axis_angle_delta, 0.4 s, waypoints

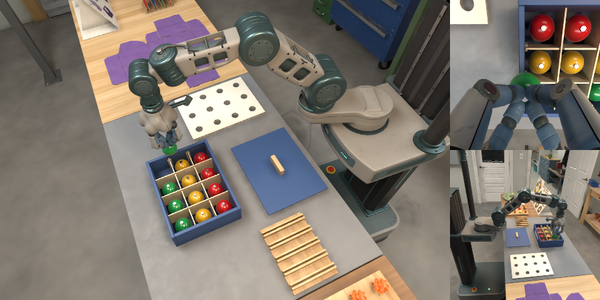R 690 -123 156, -1 0 -100, 65 76 -1, 7, tips 0 -13 157, 13 0 157, 0 13 157, -13 0 156. Base. Camera 662 509 931, -14 -56 -82, -94 33 -7

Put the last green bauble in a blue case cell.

position: 4.5 3.4 -4.5; rotation: 0.05 -1.00 -0.03 0.5; gripper: 0.0; thumb: 0.0 0.2 -0.1; index: -0.4 0.0 -0.1; middle: 0.0 -0.2 -0.1; ring: 0.1 0.0 0.0
base: 0.0 0.0 0.0
